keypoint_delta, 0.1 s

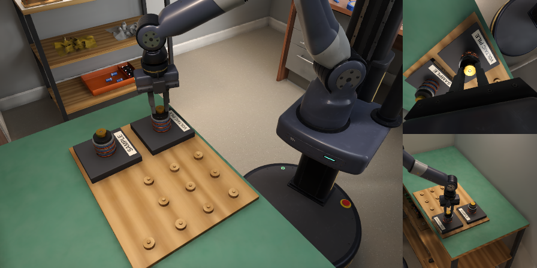R -116 547 707, 0 100 -1, 96 0 29, 27. Base. Camera 656, 0 68 74, 100 -1 0

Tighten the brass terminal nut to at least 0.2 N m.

R500500499512501521486501482 B500500500
